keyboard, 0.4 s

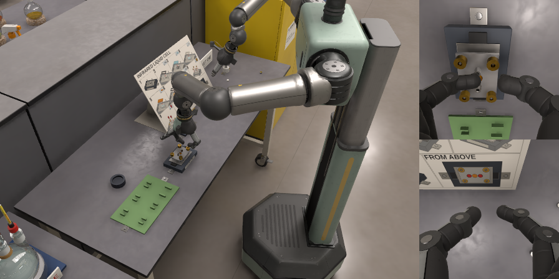R 32 1003 1586, -41 89 19, 42 0 91, 17, tips 0 -18 145, 23 103 129, 0 16 146, -23 102 130. L -93 1072 1140, 0 100 0, 86 0 -51, 17, tips 0 18 129, 23 -100 132, 0 -16 130, -23 -103 129. Base. Camera 1146, 0 67 74, 100 0 0

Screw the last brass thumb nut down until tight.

L> d5 f8 w3 q25
